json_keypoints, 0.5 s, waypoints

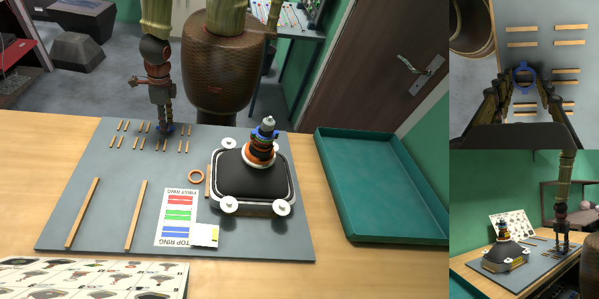R 444 -140 804, 0 0 -100, 99 13 0, 42. Base. Camera 1040 96 1400, -66 -1 -75, -13 99 10
{"arm": {"points": [444.4, -140.6, 923.9, 412.9, -144.1, 804.0, 474.7, -135.9, 803.8]}, "base": [0.0, 0.0, 0.000]}

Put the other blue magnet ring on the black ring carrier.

{"arm": {"points": [501.4, -34.8, 1079.0, 474.1, -39.7, 959.1, 527.6, -29.9, 958.9]}}
